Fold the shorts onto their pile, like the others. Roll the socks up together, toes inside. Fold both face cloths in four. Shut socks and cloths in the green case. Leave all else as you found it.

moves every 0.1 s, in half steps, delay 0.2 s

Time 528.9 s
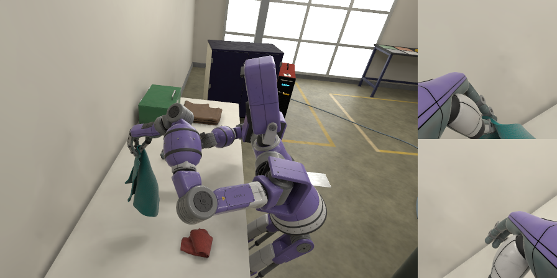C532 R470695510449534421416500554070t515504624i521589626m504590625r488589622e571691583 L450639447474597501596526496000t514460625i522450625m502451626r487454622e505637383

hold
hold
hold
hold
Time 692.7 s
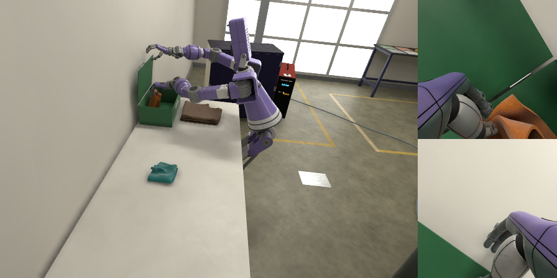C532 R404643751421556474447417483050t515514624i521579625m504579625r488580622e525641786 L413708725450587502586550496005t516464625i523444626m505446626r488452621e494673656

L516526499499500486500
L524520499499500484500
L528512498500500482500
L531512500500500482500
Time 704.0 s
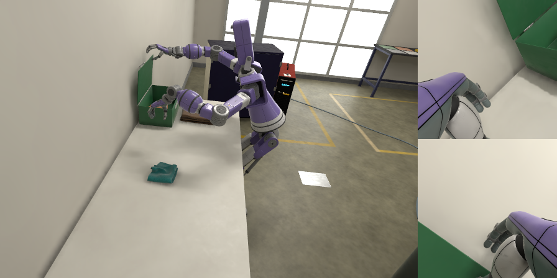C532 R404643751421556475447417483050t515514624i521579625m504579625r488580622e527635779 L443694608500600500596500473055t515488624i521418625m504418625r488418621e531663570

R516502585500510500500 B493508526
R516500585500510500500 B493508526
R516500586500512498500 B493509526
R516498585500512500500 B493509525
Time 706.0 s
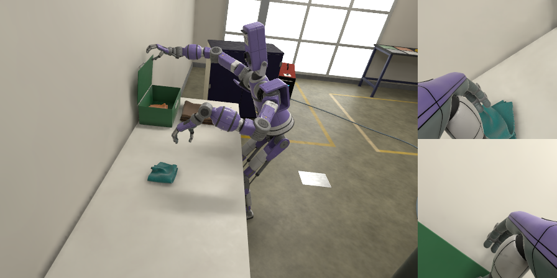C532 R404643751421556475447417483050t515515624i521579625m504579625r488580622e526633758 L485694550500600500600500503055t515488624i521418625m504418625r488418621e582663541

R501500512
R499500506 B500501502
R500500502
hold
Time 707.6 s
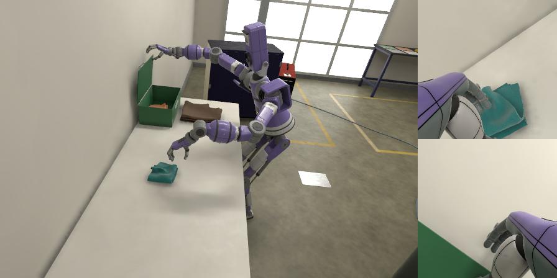C532 R404643751421556474447417482050t515515624i521579625m504579625r488580622e526634757 L480715536503600500600497499050t515485624i521421625m504420625r488420621e576669545

L486568484
L489560488498502500500
L494546491
L497532495
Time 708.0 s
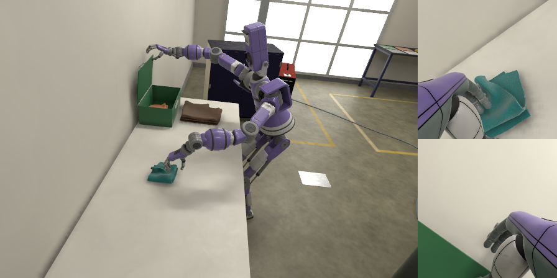C532 R404643751421556474447417482050t515515624i521579625m504579625r488580622e526634757 L476730533504600501600496496050t515486624i521420625m504420625r488420621e569674551

L498516498
hold
hold
L500500500
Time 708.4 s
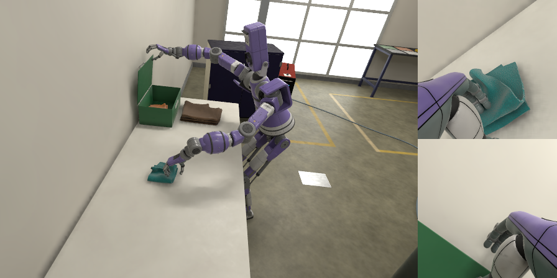C532 R404643751421556474447417482050t515515624i521579625m504579625r488580622e526634757 L475736532504600500600496496050t515486624i521420625m504420625r488420621e566677554

hold
L500502500
L500504500
L500504500
L500504500
L500504500
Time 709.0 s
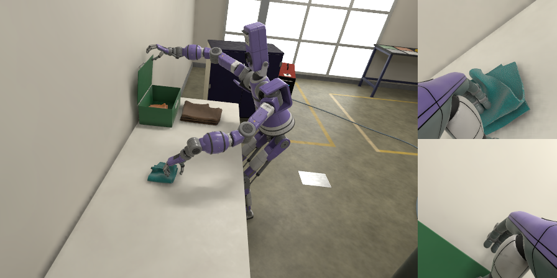C532 R404643751421556474447417482050t515515624i521579625m504579625r488580622e526634757 L475736532504600500600496496050t515486624i521420625m504420625r488420621e566677554

L500504500
L500504500
L500504500
L500504500
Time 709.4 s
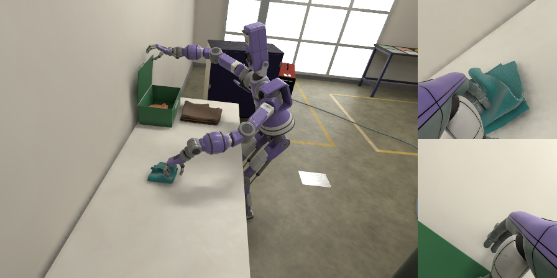C532 R404643751421556474447417482050t515515624i521579625m504579625r488580622e526634757 L475737532504600500600496496050t515486624i521420625m504420625r488420621e566677554

L500504500
hold
hold
hold
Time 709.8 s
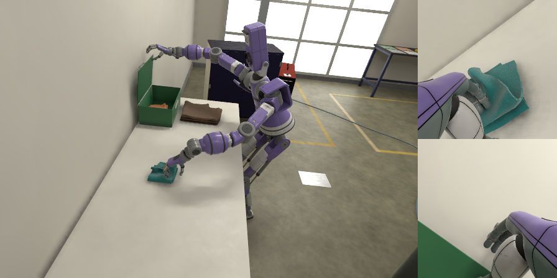C532 R404643751421556474447417482050t515515624i521579625m504579625r488580622e526634757 L475737532503600500600497496050t515486624i521421625m504421625r488420621e566677554

hold
L502504500m500500501
hold
Li500501500
hold
L500504500
L504504501
L515504503
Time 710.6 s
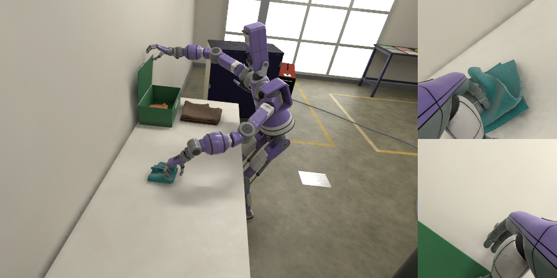C532 R404643751421556474447417482050t515515624i521579625m504579625r488580622e526634757 L476738532503600500600497496050t515486624i521421625m504421626r488420621e566678554

L527504502
L538504504
L546504507
L546504507m500500499
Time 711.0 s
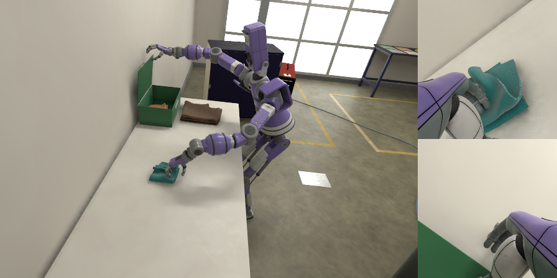C532 R404643751421556474447417482050t515515624i521579625m504579625r488580622e526634757 L479738532503600499600497496050t515486624i521421625m504421626r488420621e570679552

L548504506
L546502507i499500501
L549504508
L547504508r500501500
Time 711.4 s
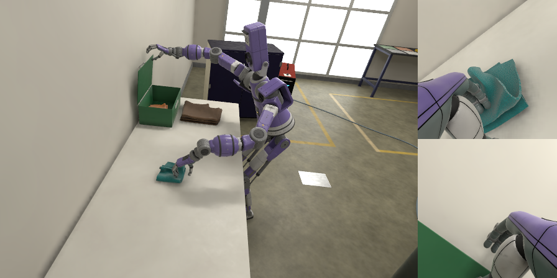C532 R404643751421556474447417482050t515515624i521579625m504579625r488580622e526634757 L488738534503600499600497496050t515486624i521421625m504420625r488420621e581680546

L546504507i500502500m500500501
L546502507
L546504507i501502499
L549504508m500501500
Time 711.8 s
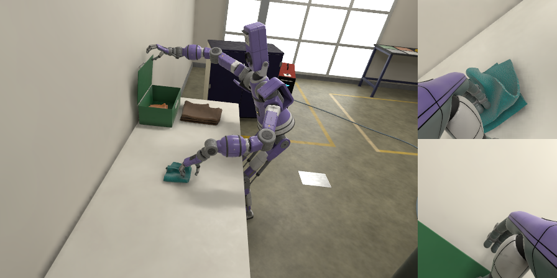C532 R404643751421556474447417482050t515515624i521579625m504579625r488580622e526634757 L498738535503600499600497496051t515486624i520420626m504420625r488420621e592679542

L549504508
L546502507
L546504507
L546504507
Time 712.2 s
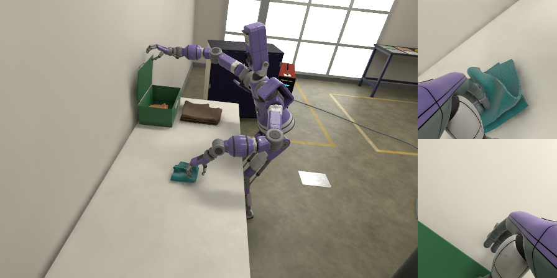C532 R404643751421556474447417482050t515515624i521579625m504579625r488580622e526634757 L507738537503600499600497496050t515486624i521421625m504421625r488420621e602676539

L546504507
L546504507
L548504506
L548502506
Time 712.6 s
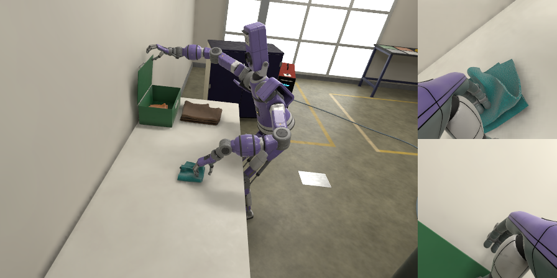C532 R404643751421556474447417482050t515515624i521579625m504579625r488580622e526634757 L516738538503600499600497496050t515486624i521421625m504421625r488420621e610672537

L548504506
L546504507
L546504507
L546504507
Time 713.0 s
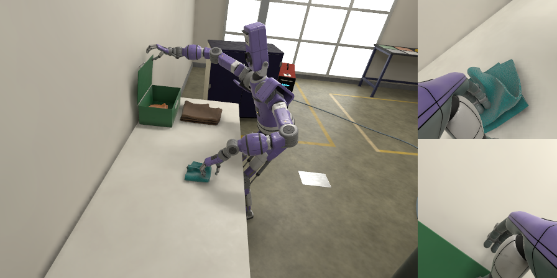C532 R404643751421556474447417482050t515515624i521579625m504579625r488580622e526634757 L526738539503600499600497496050t515486624i521421625m504421625r488420621e618666536

L548502504
L548504504
L548504504
L548504504
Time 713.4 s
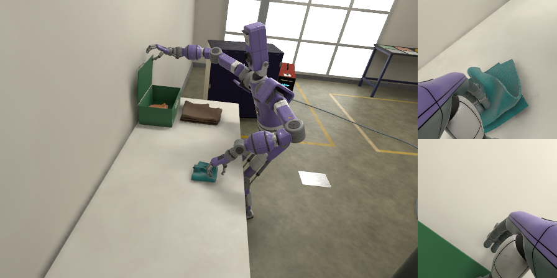C532 R404643751421556474447417482050t515515624i521579625m504579625r488580622e526634757 L535738540503600499600497496050t515486624i521421625m504421625r488420621e624658536

L548502504
L548502504
L547504502
L547504502
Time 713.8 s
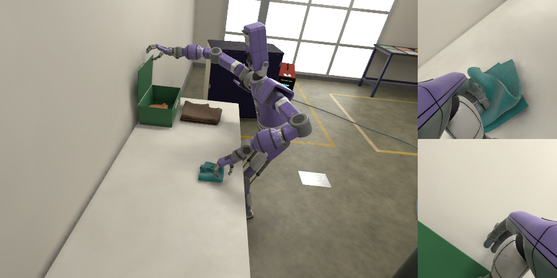C532 R404643751421556474447417482050t515515624i521579625m504579625r488580622e526634757 L545738541503600499600497496050t515486624i521421625m504421625r488420621e629650536

L548502504
L548502504
L546504503
L539504502
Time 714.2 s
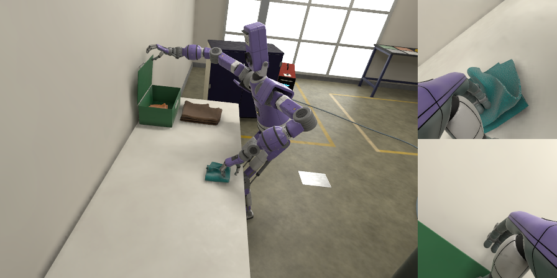C532 R404643751421556474447417482050t515515624i521579625m504579625r488580622e526634757 L554738541503600499600497496050t515486624i521421625m504421625r488420621e633642538

L533504503i500501501m500500501
L525502503
L517502503
hold
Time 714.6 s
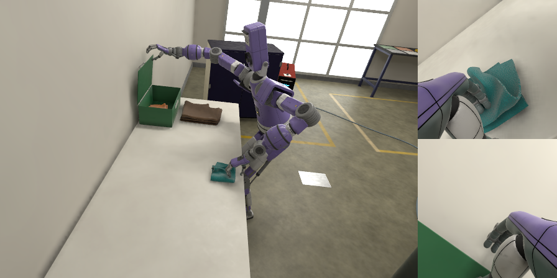C532 R404643751421556474447417482050t515515624i521579625m504579625r488580622e526634757 L561738541503600499600497496050t515486624i521420626m504421626r488420621e635636539

hold
Li499502499
Lm500500499
L506504501
L512504499
L520502498
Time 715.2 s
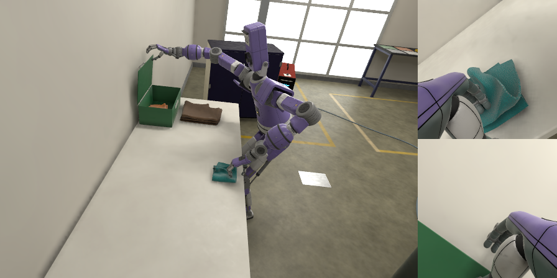C532 R404643751421556474447417482050t515515624i521579625m504579625r488580622e526634757 L563738542503600500600497496050t515486624i520421625m504421626r488420621e636635540

L530502498i501501500
L536502498500500502500
L536504498502500508500i501500500
L536504498501500512500m500500501
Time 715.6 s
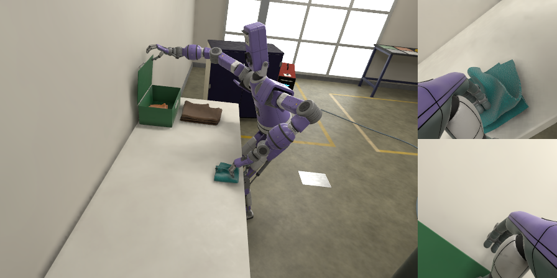C532 R404643751421556474447417482050t515515624i521579625m504579625r488580622e526634757 L567738541503600500600497496050t515486624i520421625m504421625r488420621e636632541

L538506498501500514500
L535506501501500514500
L533508499501500512500
L526508499500500510500
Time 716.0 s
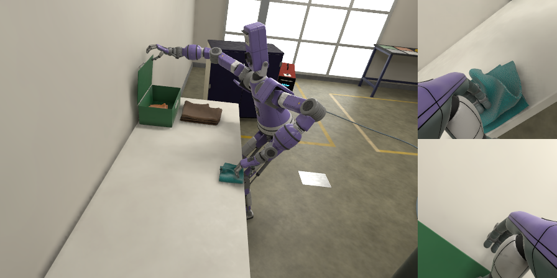C532 R404643751421556474447417482050t515515624i521579625m504579625r488580622e526634757 L574738541495600500600505496050t515486624i521421625m504420626r488420621e642631543

L520508498502500508500
L512506499501500504500
L506504501500500502500m500501500
Li499501500
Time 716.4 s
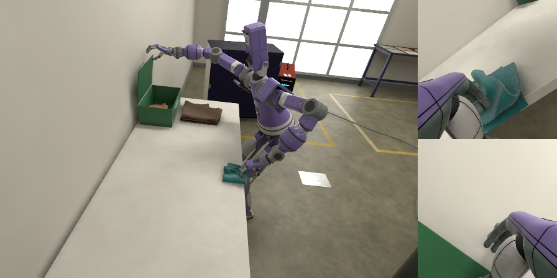C532 R404643751421556474447417482050t515515624i521579625m504579625r488580622e526634757 L579739541487599500599513496051t515486624i521421625m504420626r488420621e644631544

hold
Lm500501499
L502504500500500502500
L504506499502500508500
L506508499501500516500
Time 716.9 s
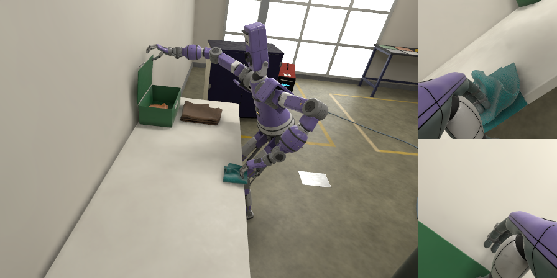C532 R404643751421556474447417482050t515515624i521579625m504579625r488580622e526634757 L579739541486599500599514496050t515486624i521420625m504420625r488420621e644631545

L506510501501500522500
L508510500501500526500i501502500
L508512500502500528500
L506512501502500530500m501501501
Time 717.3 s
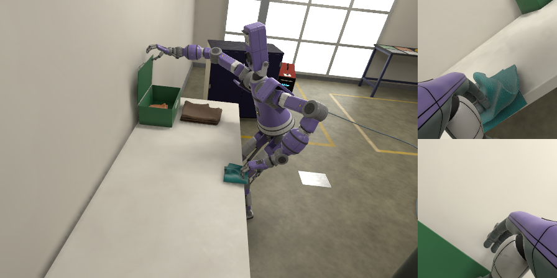C532 R404643751421556474447417482050t515515624i521579625m504579625r488580622e526634757 L580740541475597501597525496050t515486624i520420625m504420625r488420621e644633544

L506512499502500530500
L506512499502500528500i500501500
L504512499500500529500m500501500
L502512502500500529500
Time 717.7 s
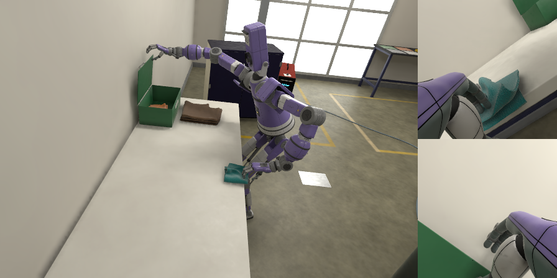C532 R404643751421556474447417482050t515515624i521579625m504579625r488580622e526634757 L581742541455589502589545496050t515486624i521421625m505421625r488420621e642640542

L500512500502500528500
L500512500501500526500
L500512500501500526500i499501500m499501500
L500510500502500520500
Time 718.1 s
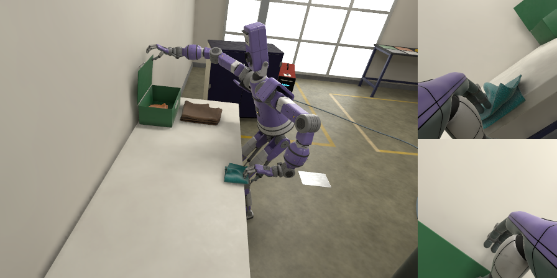C532 R404643751421556474447417482050t515515624i521579625m504579625r488580622e526634757 L581743541438578503578562496050t515486624i521421625m505421626r488420621e638649539

L498508500501500514500
L498504500500498508500
Li500501500
L500502500500500502500
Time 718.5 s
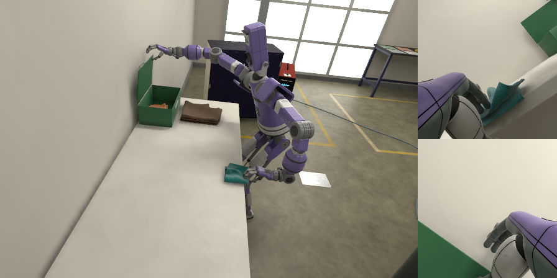C532 R404643751421556474447417482050t515515624i521579625m504579625r488580622e526634757 L580745541427568504568573497050t515486624i521421625m504421626r488420621e633658538

hold
Lm500501499
hold
L498500500t500495500i500505500m500505500r500505500
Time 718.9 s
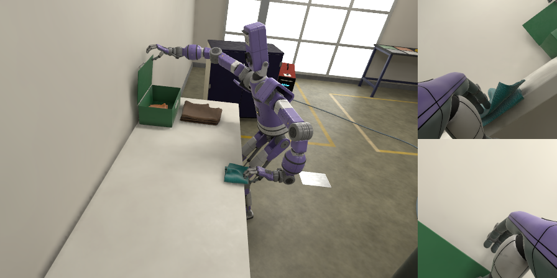C532 R404643751421556474447417482050t515515624i521579625m504579625r488580622e526634757 L580745541425566503566575497050t515486624i521421625m504421626r488420621e632660538

L496498499500500502500m500505500
L496498499501500504500t500495500i500505500r500505500
L496498499501500504500t500496500i500505500m500505500r500505500
L496498499499500504500t500497500i500505500m500505500r500505500
L494496499499500504500t500497500i500506500m500505500r500505500
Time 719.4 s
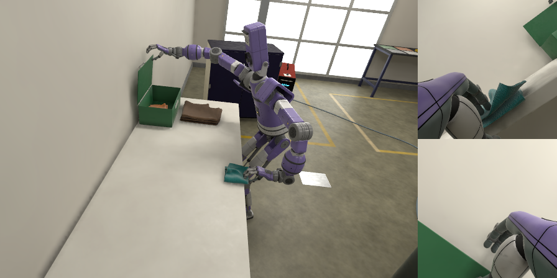C532 R404643751421556474447417482050t515515624i521579625m504579625r488580622e526634757 L580744541424565504565576497042t515481624i521424626m504424625r488425621e632660538

Lt500497500i500506500m500505500r500505500
L496496501t500496500i500506500m500505500r500505500
L496496501t500496500i500507500m500505500r500505500
L496496499t500496500i500507500m500505500r500505500
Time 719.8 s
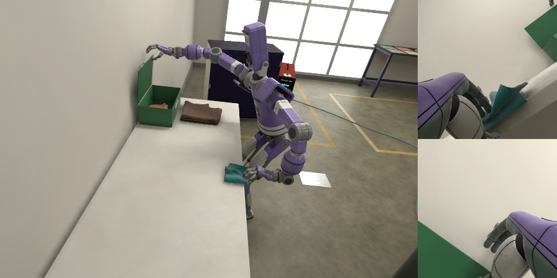C532 R404643751421556474447417482050t515515624i521579625m504579625r488580622e526634757 L579743541423563503563577497033t515477624i521430626m504429625r488430622e631660538

L496496499t500496500i500508499m500506500r500505500
L496494501t499496500i500508499m500506500r500506500
L496494501501500496500t499496500i500508499m500506500r500506500
L494496501t500495500i500507499m500506499r500506500
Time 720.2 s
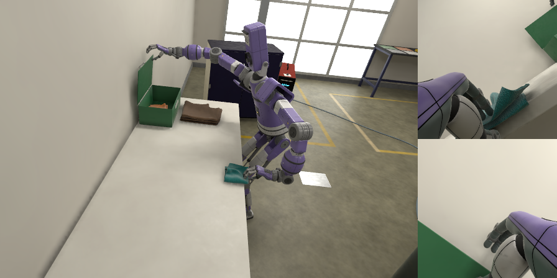C532 R404643751421556474447417482050t515515624i521579625m504579625r488580622e526634757 L578742541423563503563577497023t516473624i521436626m504435626r488436622e632659538

L494494499499500496500t500495500i500508499m500507499r500506499
L496494499499500494500t500494499i500507499m500506499r500507499
L496496501t500493499i500508499m500506499r500506499
Lt500497500i500508499m501506500r500506500
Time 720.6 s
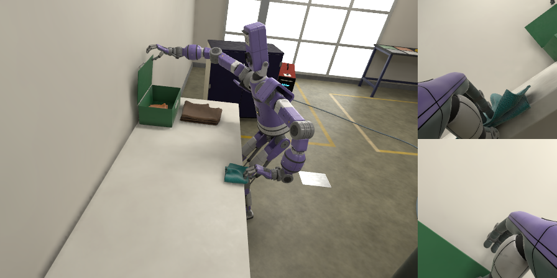C532 R404643751421556474447417482050t515515624i521579625m504579625r488580622e526634757 L577741541424565503565576497014t515470625i521441626m504441626r487442622e633657538

Lt500498500i500503499m501506500r500506500
Lm500507499r500506499
L500502500m500508499
Lt501481495i499513496m500506497
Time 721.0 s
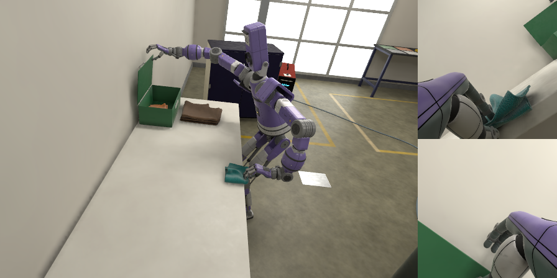C532 R404643751421556474447417482050t515515624i521579625m504579625r488580622e526634757 L576740541425566503566575497011t515471626i522445627m504445627r487448623e634655538

Lt503468488i498520493m501509494
Lt505458480i497526488m502513491
Lm502514492
Li495523489
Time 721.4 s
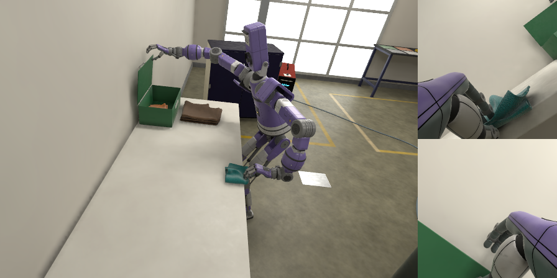C532 R404643751421556474447417483050t515515624i521579625m504579625r488580622e526634757 L576740541425566503566575497007t515468625i523447626m503446627r487450622e634655538

hold
L500500500i497524488
L498486500502500498500
L494470501
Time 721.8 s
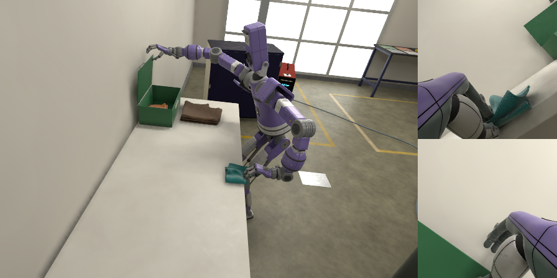C532 R404643751421556474447417482050t515515624i521579625m504579625r488580622e526634757 L576740541425566503566575497005t516467625i522448626m508447626r487450622e634655538

L488450501
L482438500
L475432497
L469434498e535454519
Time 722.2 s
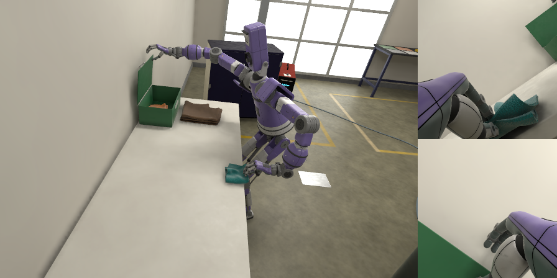C532 R404643751421556474447417482050t515515624i521579625m504579625r488580622e526634757 L575733541426567503567574497005t516467625i521448626m509447626r487452622e637649539

L463438500
L459442500
L455446501
L449450503500502498500
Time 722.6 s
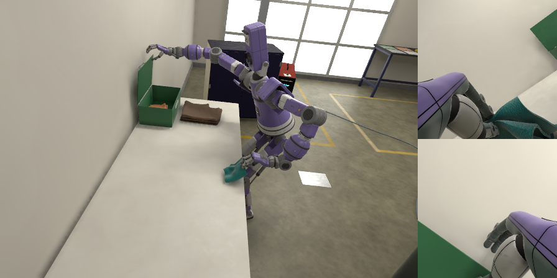C532 R404643751421556474447417482050t515515624i521579625m504579625r488580622e526634757 L568719541426567503567574497005t516467625i521448626m509447626r487452622e644639543

L444456504499502496500
L442460506499502494500
L439462509501502494500
L439466509501504494500
